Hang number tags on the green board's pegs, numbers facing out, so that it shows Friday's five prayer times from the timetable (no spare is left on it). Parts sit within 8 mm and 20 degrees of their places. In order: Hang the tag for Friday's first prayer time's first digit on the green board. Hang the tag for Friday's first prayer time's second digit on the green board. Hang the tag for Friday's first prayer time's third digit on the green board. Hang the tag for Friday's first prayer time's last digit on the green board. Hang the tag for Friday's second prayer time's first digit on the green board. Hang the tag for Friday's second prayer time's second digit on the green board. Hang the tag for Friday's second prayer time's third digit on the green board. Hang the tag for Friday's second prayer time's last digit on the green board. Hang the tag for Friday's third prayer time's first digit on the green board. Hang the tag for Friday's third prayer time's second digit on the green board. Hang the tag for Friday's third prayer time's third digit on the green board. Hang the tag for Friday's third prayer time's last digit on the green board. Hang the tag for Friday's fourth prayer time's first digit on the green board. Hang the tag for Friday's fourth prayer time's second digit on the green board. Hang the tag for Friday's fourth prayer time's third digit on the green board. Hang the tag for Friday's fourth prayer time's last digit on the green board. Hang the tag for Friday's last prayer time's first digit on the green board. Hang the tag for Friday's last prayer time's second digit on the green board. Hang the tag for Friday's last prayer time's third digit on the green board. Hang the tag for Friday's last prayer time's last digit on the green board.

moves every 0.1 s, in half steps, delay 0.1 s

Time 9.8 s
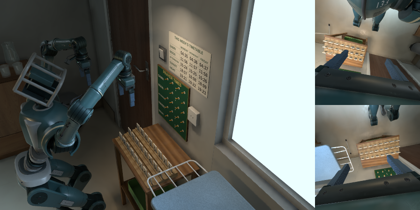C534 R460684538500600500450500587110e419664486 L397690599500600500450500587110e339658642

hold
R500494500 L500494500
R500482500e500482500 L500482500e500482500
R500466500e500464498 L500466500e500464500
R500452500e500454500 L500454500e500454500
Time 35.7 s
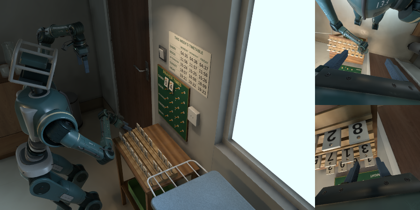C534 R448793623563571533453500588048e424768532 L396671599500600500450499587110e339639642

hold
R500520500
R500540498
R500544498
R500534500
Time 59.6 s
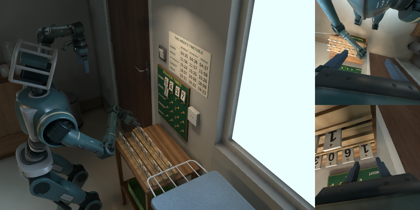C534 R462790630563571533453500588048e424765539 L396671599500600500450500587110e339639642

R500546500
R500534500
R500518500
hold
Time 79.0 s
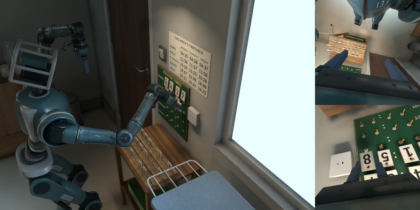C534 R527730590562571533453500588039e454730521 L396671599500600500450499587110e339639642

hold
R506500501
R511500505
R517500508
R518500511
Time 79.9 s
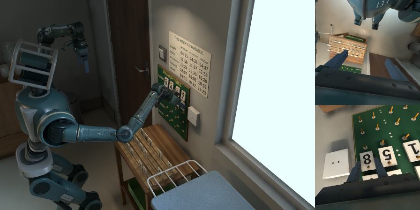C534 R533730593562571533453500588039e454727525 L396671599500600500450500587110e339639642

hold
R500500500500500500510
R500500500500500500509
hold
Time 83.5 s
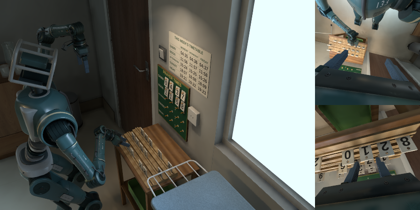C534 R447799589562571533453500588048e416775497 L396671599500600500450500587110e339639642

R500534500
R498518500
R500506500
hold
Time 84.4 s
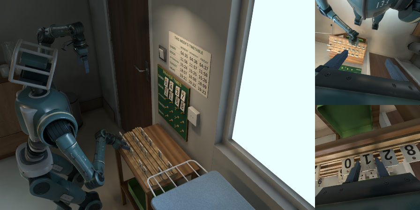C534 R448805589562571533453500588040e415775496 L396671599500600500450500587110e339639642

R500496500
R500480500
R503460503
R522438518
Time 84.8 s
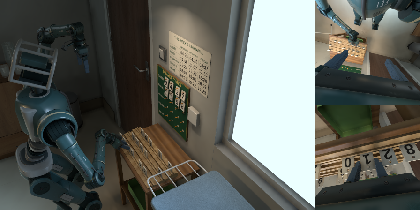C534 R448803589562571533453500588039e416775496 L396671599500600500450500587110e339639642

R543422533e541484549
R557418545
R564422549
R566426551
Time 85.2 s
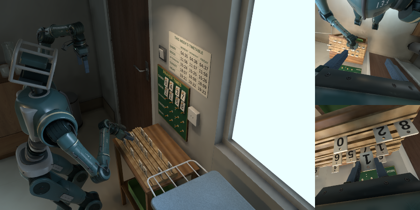C534 R456788595562571533453500588039e423772505 L396671599500600500450499587110e339639642

R568428552
R570430552
R571432555e542452564
R571432555e539446561
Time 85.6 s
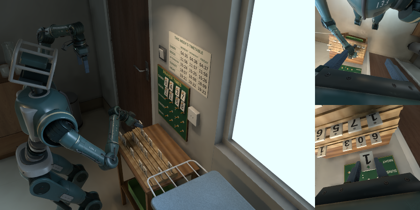C534 R472771607562571533453500588039e434762524 L396671599500600500450499587110e339639642

R573432555e534442562
R573436555
R575440554
R577442554
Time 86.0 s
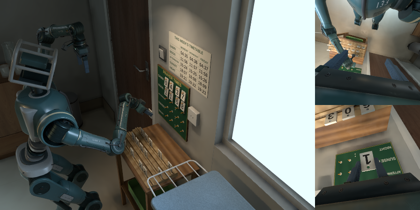C534 R486758618562571533453500588039e439753534 L396671599500600500450499587110e339639642

R577448554
R564464542
R547482528
R526494513
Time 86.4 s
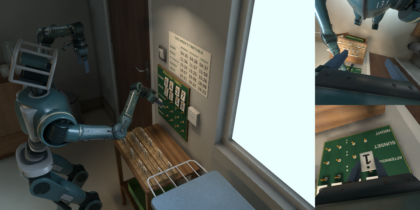C534 R502748629562571533453500588039e442738547 L396671599500600500450499587110e339639642

R509498504
hold
hold
R506502501
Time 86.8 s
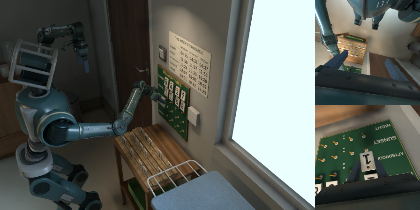C534 R505747631562571533453500588039e442735549 L396671599500600500450499587110e339639642

R513502505
R517500508
R518500511
R520500511
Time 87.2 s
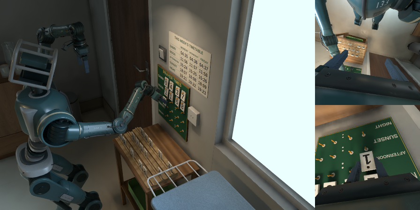C534 R508747632562571533453500588039e442733550 L396671599500600500450499587110e339639642

R520502511
R513502507
hold
hold
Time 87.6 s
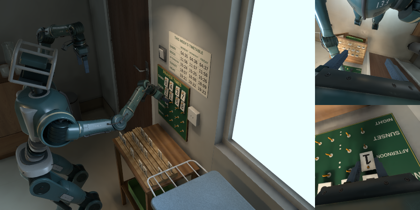C534 R511747634562571533453500588039e442730553 L396671599500600500450499587110e339639642

hold
R501500502500500500510
R501500502500500500509
hold
R499502506
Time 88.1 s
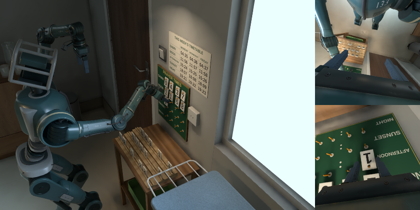C534 R511747633562571533453500588047e442730553 L396671598500600500450499587110e339639642

R490502500
R472502489
R457514467
R446536445e504572435
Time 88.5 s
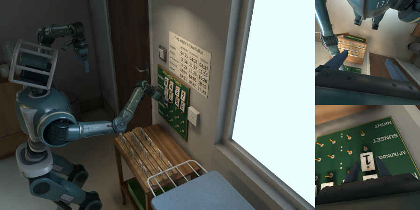C534 R507748632562571533453500588048e442733551 L397671599500600500450500587110e339639642

R443556432e499580421
R444564428e491578420
R444566428e483572420
R445566429e479566419
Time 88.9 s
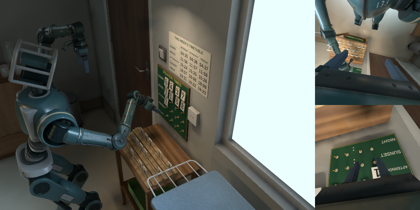C534 R495759618562571534453500588048e441749536 L397671599500600500450500587110e339639642

R448566427e475558418
R446568427e469552416
R448568427e465546415
R448570427e461540414
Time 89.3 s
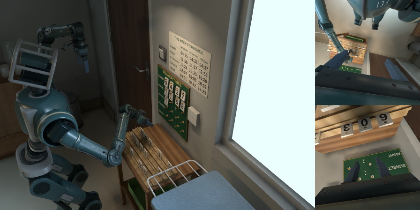C534 R483773603562571534453500588048e436761518 L396671599500600500450500587110e339639642

R449570430e459534414
R451568432e459526416
R457562442e462518429
R469548459e472510448
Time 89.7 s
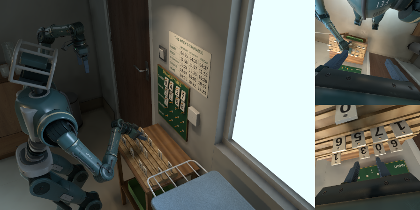C534 R472787587562571533453500588048e427769500 L396671599500600500450500587110e339639642

R483530477
R494514490
R499504498
hold
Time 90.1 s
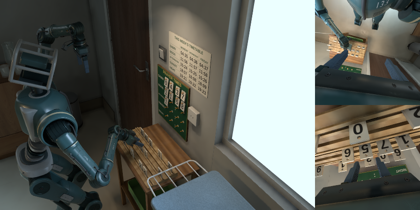C534 R469793583562571533453500588048e423770493 L396671599500600500450500587110e339639642

hold
R500520500
R500540500
R500544500
R500534500
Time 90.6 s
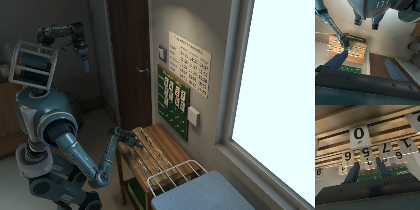C534 R469797583562571533453500588048e422771492 L396671599500600500450500587110e339639642

R500520500
hold
hold
R500500500
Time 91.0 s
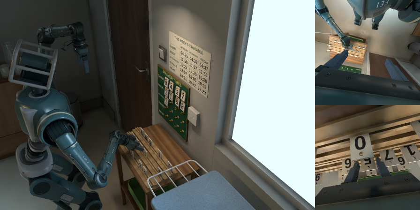C534 R469802583562571533453500588048e420772492 L396671599500600500450499587110e339639642

R500500500500500500482
hold
hold
hold
R500496500
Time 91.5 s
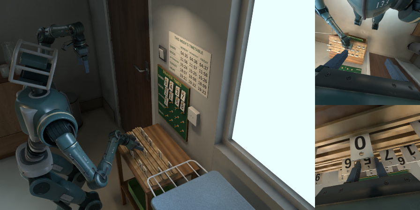C534 R469802583562571533453500588039e420772492 L396671599500600500450499587110e339639642

R500480500
R503460503
R518438517
R536422531e543480544
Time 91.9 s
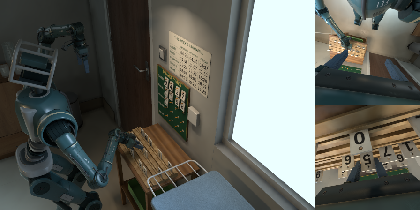C534 R469797583562571533453500588039e421771492 L396671599500600500450499587110e339639642

R549416543e550474558
R556420547e548470563
R560424550
R560424550
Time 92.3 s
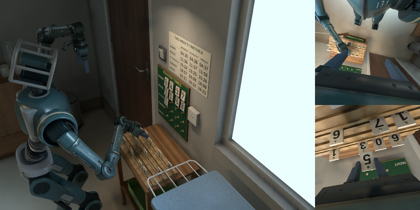C534 R479780592562571533453500588039e431766504 L396671599500600500450499587110e339639642

R561426552
R561428552
R563430553
R563430553
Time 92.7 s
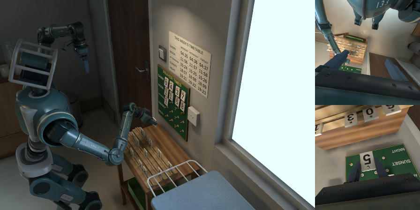C534 R492765603562571533453500588039e440757519 L396671599500600500450499587110e339639642

R565434553
R566440551
R554454540
R539472526
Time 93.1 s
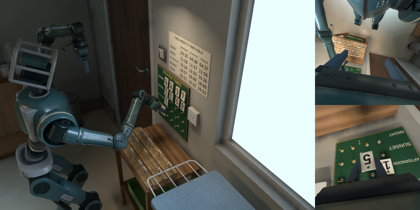C534 R508749616562571533453500588039e446740537 L396671599500600500450499587110e339639642

R521488514
hold
hold
hold
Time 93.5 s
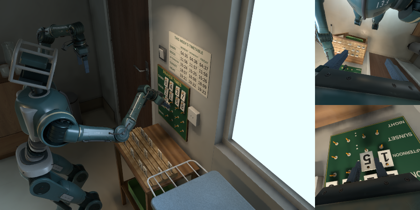C534 R512747618562571533453500588039e446738539 L396671599500600500450499587110e339639642

R508500502
R513500505
R517500508
R518500509
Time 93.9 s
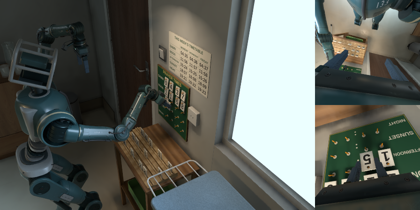C534 R513747619562571533453500588039e446737540 L396671599500600500450499587110e339639642

R520502511
R520502511
R513502507
hold
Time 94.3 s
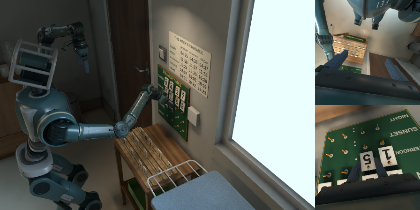C534 R518747621562571533453500588039e446734543 L396671599500600500450500587110e339639642

hold
hold
R500500500500502498510
R502500500500500498509
R502500500500500500500
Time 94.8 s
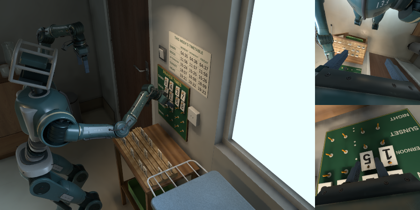C534 R518747621563571533453501588046e446734543 L396671599500600500450500587110e339639642

hold
R490502498
R472502489
R457512467e503540453
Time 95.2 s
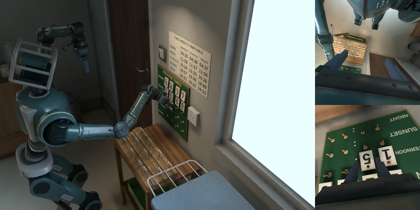C534 R516747620562571533453500588048e446734543 L397671599500600500450500587110e339639642

R450528442
R448544427
R447552423
R449554422
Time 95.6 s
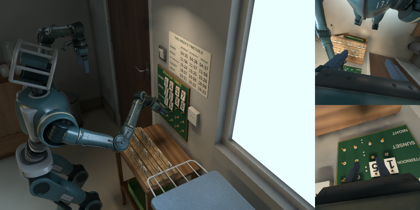C534 R505754608563570533453500588048e446745530 L397671599500600500450500587110e339639642

R452554420
R452554420
R452554420
R454554421
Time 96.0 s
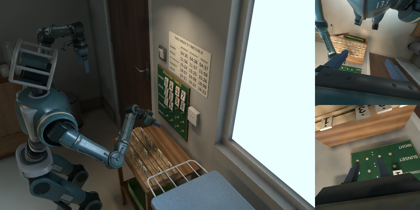C534 R495765591563570533453500588048e440757511 L396671599500600500450500587110e339639642

R454554421e460520404
R453556423e458512401
R453556423
R453556423
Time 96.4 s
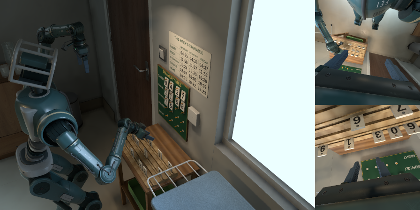C534 R484776574563570533453500588048e432762491 L396671599500600500450500587110e339639642

R453554423
R455556423
R456556427
R462550437
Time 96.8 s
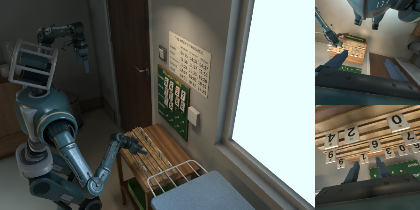C534 R474788558563571533453500588048e420761470 L396671599500600500450500587110e339639642

R472540454
R484526473
hold
hold
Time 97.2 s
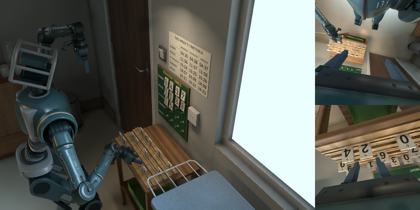C534 R469796549563571533453500588048e413756459 L396671599500600500450500587110e339639642

hold
hold
R500522500
R500542500
R500544500
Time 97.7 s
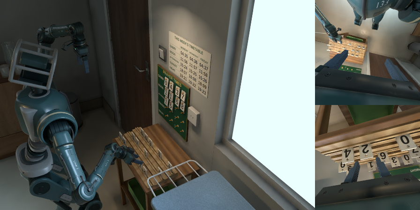C534 R469797549563571533453500588048e412757459 L396671599500600500450500587110e339639642

R500534500
R500520500
hold
hold
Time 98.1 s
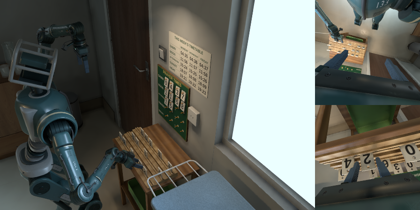C534 R469805549563571533453500588048e410759461 L396671599500600500450500587110e339639642

hold
R500500500500500500482
hold
hold
hold
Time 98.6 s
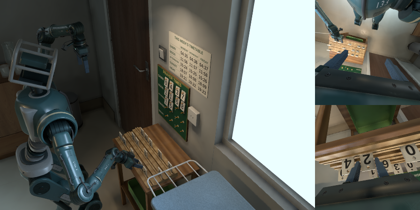C534 R469805549563571533453500588040e410759461 L396671599500600500450500587110e339639642

hold
hold
R500490500
R498470500
R508450510
